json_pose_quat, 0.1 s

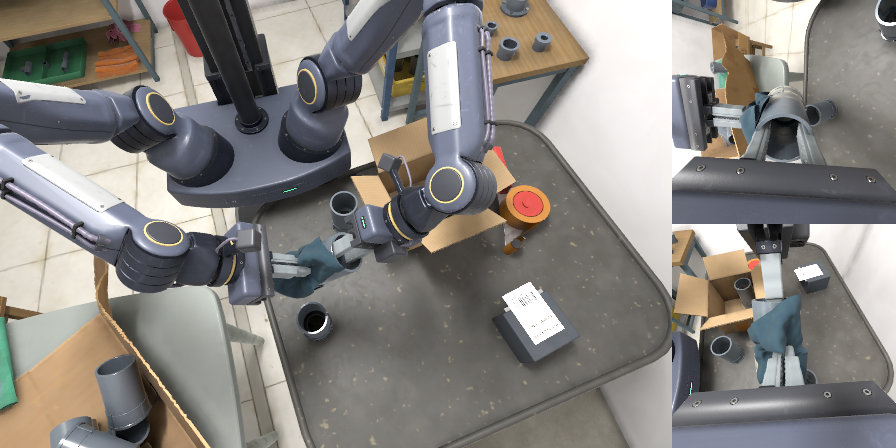R 453 71 323, 2 71 -71, 100 -2 1, 3. L 448 140 328, -2 -69 -72, 0 72 -69, 35. Base. Camera 630 118 867, -40 4 -91, 22 97 -5
{"right": {"position": [0.453, 0.071, 0.323], "rotation": [0.265, -0.657, -0.650, -0.277], "gripper": 0.003}, "left": {"position": [0.448, 0.140, 0.328], "rotation": [0.008, -0.002, -0.927, 0.375], "gripper": 0.035}, "base": [0.000, 0.000, 0.000]}

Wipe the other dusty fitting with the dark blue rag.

{"right": {"position": [0.447, 0.073, 0.322], "rotation": [0.251, -0.661, -0.645, -0.290], "gripper": 0.000}, "left": {"position": [0.450, 0.139, 0.330], "rotation": [0.099, 0.239, -0.892, 0.371], "gripper": 0.052}}
